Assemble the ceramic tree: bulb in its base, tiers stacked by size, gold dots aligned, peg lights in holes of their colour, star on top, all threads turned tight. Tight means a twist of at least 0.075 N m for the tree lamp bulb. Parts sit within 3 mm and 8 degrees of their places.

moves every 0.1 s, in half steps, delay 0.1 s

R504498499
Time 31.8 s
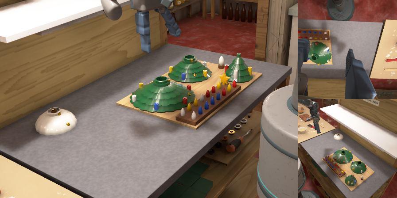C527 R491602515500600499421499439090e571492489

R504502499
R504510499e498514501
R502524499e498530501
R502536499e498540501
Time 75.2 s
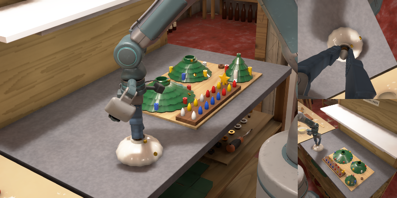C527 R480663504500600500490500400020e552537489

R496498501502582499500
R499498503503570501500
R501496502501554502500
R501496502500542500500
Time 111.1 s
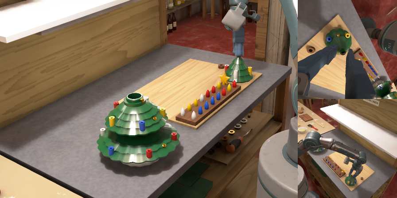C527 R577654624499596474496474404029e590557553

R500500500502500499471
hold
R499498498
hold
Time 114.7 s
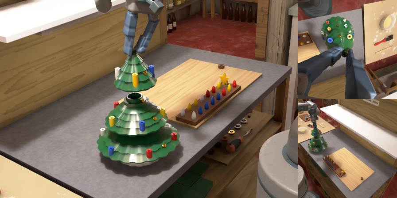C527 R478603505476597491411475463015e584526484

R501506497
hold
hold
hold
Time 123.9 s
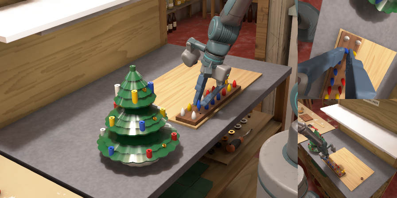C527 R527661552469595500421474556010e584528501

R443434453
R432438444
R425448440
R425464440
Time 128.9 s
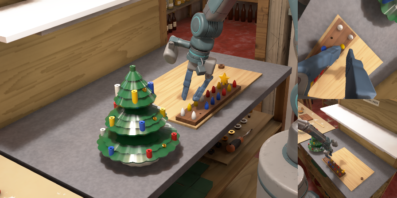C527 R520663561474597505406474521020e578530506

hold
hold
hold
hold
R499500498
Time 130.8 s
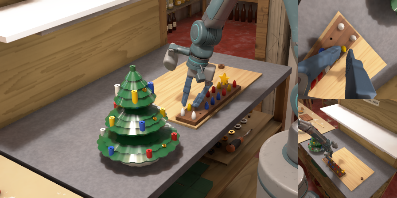C527 R520669561475597506406474521020e575532510

R504510499
R504504499500500500490
hold
hold
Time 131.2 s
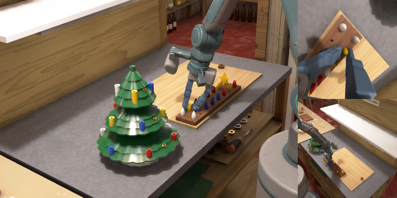C527 R520672561475597506406474521013e573533512

hold
R501496497
R501488497500500500497
R501478497500500500497
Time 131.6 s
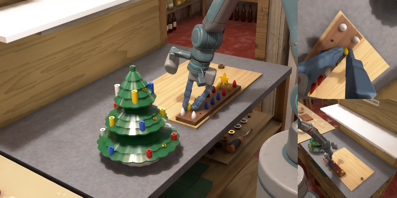C527 R520671560475597506406474521013e574533512

R497474497500498500497
R489472493500494500505
R472470486500486500500
R455464478500478500500
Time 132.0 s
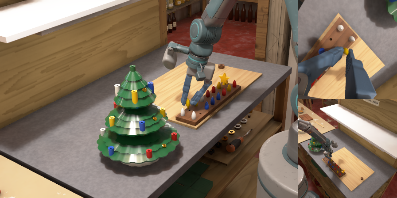C527 R518666559475597505405474518013e575532509

R436454470500470500500
R423448461500462500500
R415444455498458501500
R408444455499456503500
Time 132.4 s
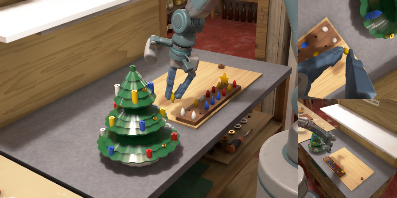C527 R501655551475597498404475490013e572531504

R407448452499454503500
R409454451499454503500
R420470452498460501500
R433488454496466501500
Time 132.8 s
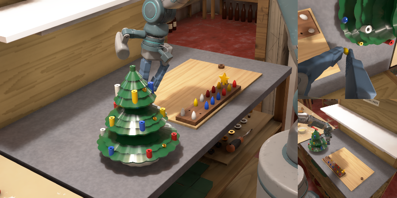C527 R482645541478597490412476459013e565533502

R443506457497470503500
R450520461499472503500
R466528471501480502500
R482528483498490501500
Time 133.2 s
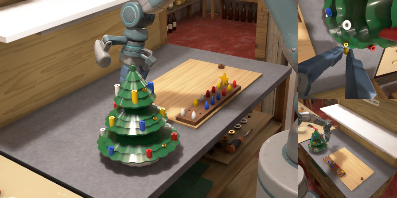C527 R471649533480597485421475444013e558537503

R494516494498496501500
hold
R504498499501500502500
hold
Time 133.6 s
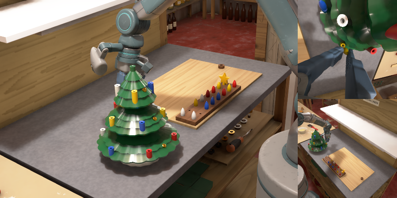C527 R469652532480597484423474441013e554539504

hold
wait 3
R504496501
hold
hold
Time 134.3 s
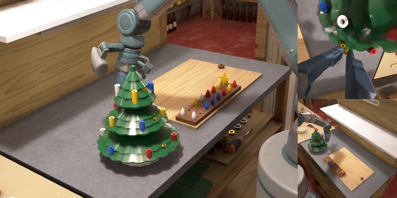C527 R469652532479597484423474441013e554539504

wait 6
R504506499
R504514499
R504518499
R504518499
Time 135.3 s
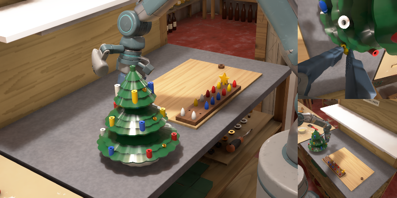C527 R470654532479597484423474441013e553539504

R504518499
R504514499
R502506499
hold
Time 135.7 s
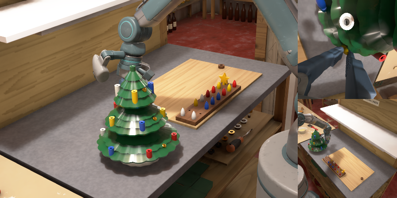C527 R470658532479597484423474442013e552540505

hold
R504496501500500500510
R504498501500500500507
hold
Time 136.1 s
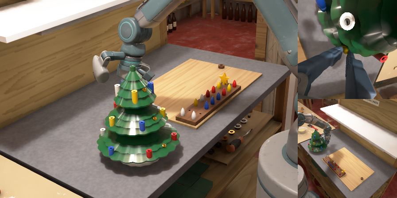C527 R470658532479597484423474441022e552540505

hold
R502496499
R501488497
R501476497
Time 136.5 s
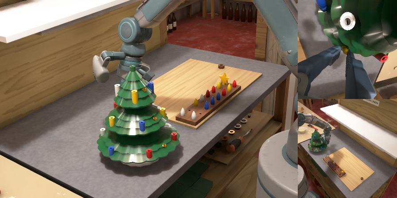C527 R470658532480597484423474442020e552540505

R502464499
R502458499500498500500
R509460503500492500500
R521464506500484500500
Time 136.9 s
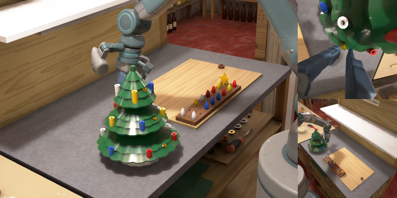C527 R470651532480597484424474440020e554539504

R537466510500474500500
R550466514500462500500
R565466520499448498500
R574470523499440498500
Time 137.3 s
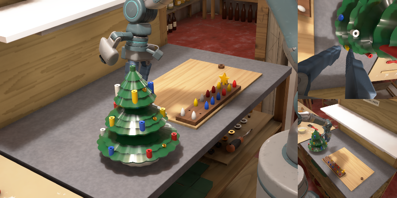C527 R480643535485597479445474421020e561535504

R577486524499440498500
R577508524499440498500
R574530523499438498500
R574546523499438498500
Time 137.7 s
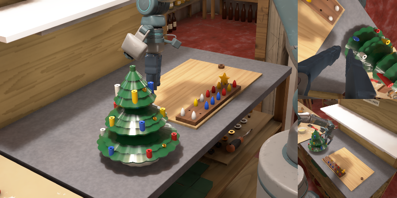C527 R494643540494597475480474405020e565534505

R570554522499438498500
R567558521499438498500
R558552519499446498500
R549544516501456497500
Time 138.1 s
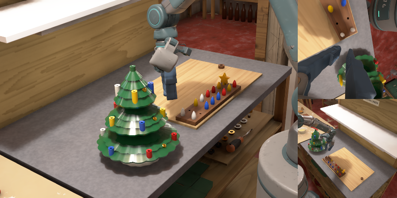C527 R509656544506596474525474407020e564536510

R535534510502468499500
R523524505502480499500
R513514502502490499500
hold
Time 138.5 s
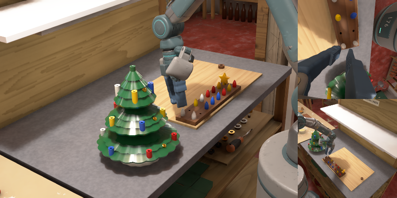C527 R515663547512597477544474414020e562538513

R502500499500500500500
hold
hold
R502496499
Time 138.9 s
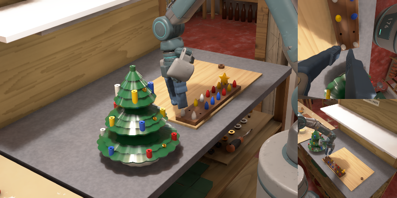C527 R515664547512597477544474414020e562538514

hold
hold
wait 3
R501504497
R503514495
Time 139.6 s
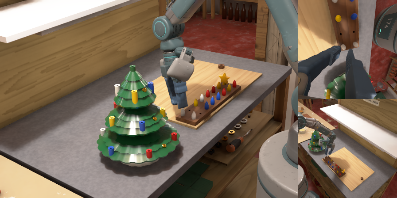C527 R515664547512597477544474414020e562538514

R503524495
R503528495
R501526497
R503520501
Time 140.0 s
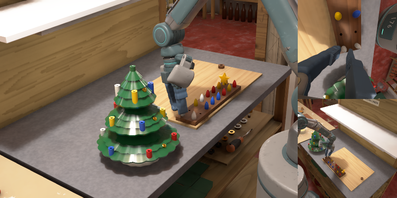C527 R516669546512597477544474414020e560540515

R501510502
R501502502500500500490
hold
hold
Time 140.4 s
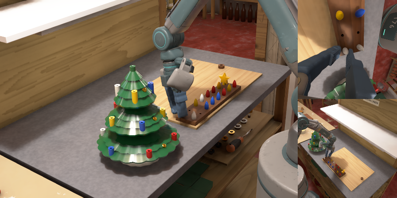C527 R515671547512597477544474414014e558541517

hold
hold
R502488499500500500497
R501478497
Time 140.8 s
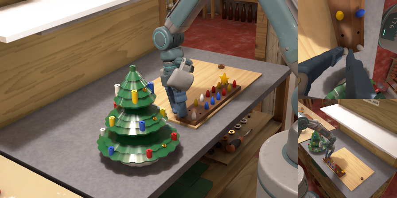C527 R515671547512597477544474414012e558541516

R497472497
R486468496498502501500
R466460492496504501500
R447454485492508500500
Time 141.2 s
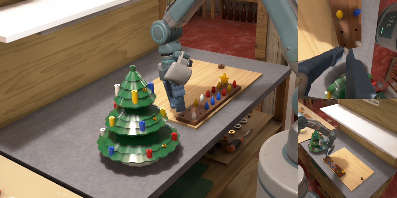C527 R513665546511596476543473414012e560540515

R426444479490510501500
R411438476488512502500
R402436470489516505500
R399442467492518509500
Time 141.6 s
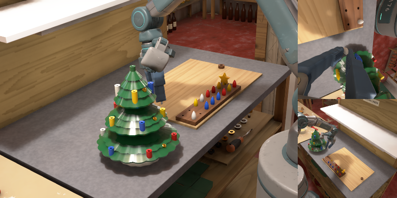C527 R493651541507594467536467413012e554542513

R396448461498520513500
R393456458503522516500
R395466451507524517500
R399478446511524515500
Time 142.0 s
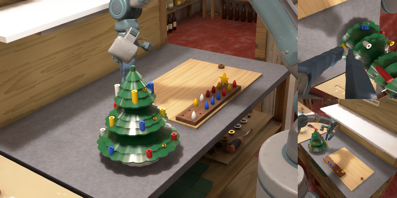C527 R472643533496595468526470408012e551542510

R415496436511520507500
R439516431507512496500
R462534432502506487500
R480542437498500482500
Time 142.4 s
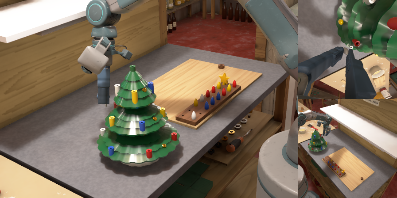C527 R455645517494597475514476404012e541546502

R493536450499498484500
R498526467499500490500
R503514484499500496500
R503504497
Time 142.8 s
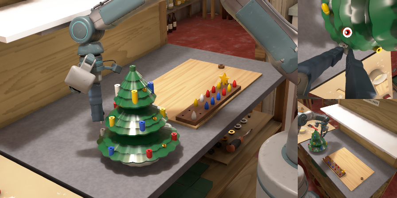C527 R453652510503597475512474404012e535550500

hold
R502498499
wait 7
R504506499
R506514498
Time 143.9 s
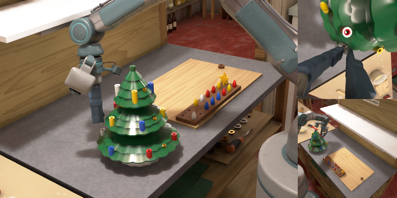C527 R453652510503597474513474404012e535551500

R506518498
R504516499
R502516499
R502512499
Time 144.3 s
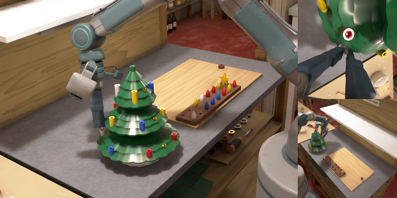C527 R453656510503597474513474404012e534552500

R504506499
hold
hold
R502496499500500500508
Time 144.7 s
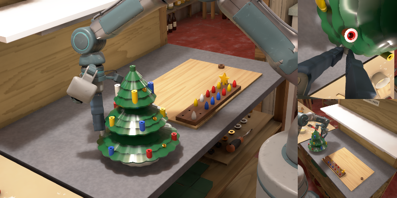C527 R453658509503597475513474404012e533553500

hold
hold
hold
hold
R504488499
